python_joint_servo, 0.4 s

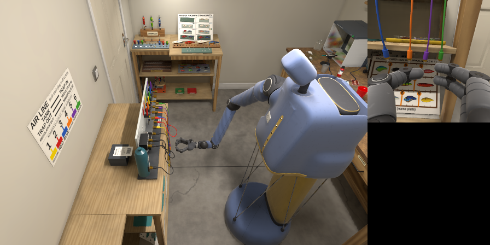R joints 19 43 -88 63 69 -5 161, 714 -476 451, 100 1 -2, 1 -100 -1, 21, tips 0 -22 158, 15 21 160, -15 21 160. Torso joints 650. Base. Camera 657 935 2076, -1 -73 -69, -100 1 0
arm.servo_j([0.329, 0.757, -1.536, 1.100, 1.210, -0.093, 2.816])
arm.gripper.move(0.021)
arm.move_thumb(0.000, -0.022, 0.158)
arm.move_index(0.015, 0.021, 0.160)
arm.move_middle(-0.015, 0.021, 0.160)
torso.move(0.650)
base.move(0.000, 0.000, 0.000)

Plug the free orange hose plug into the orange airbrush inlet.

arm.servo_j([0.304, 0.763, -1.471, 1.156, 1.178, -0.077, 2.784])
arm.gripper.move(0.026)
arm.move_thumb(0.000, -0.025, 0.158)
arm.move_index(0.015, 0.024, 0.160)
arm.move_middle(-0.015, 0.024, 0.160)
